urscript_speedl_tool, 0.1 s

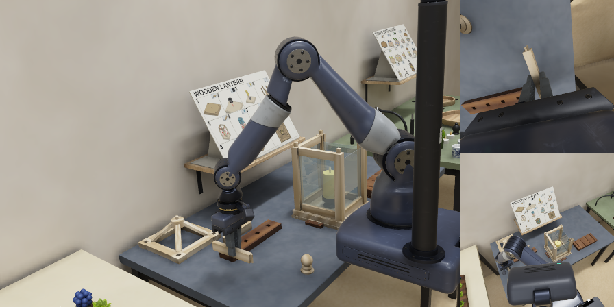R -50 648 1132, -1 100 1, -65 0 -76, 13. Base. Camera 1462, -3 31 95, 100 9 0

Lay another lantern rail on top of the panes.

speedl(in_tool([0.006, -0.249, -0.140, 0.00, 0.00, 0.00]), a=5)
rq_move(255)
set_base([0.000, 0.000, 0.00])
